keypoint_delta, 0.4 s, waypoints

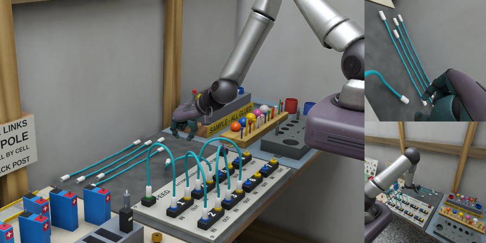R 20 585 1443, 0 92 39, -97 -10 24, 12, tips 15 28 124, 15 66 126, 6 44 74, -10 41 66, -21 39 59. Base. Camera 714, 1 35 94, 100 -3 0

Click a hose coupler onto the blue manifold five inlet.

R447579522516468555506472548t500500500i500500500m500500500r500500499l500500500 B500500500
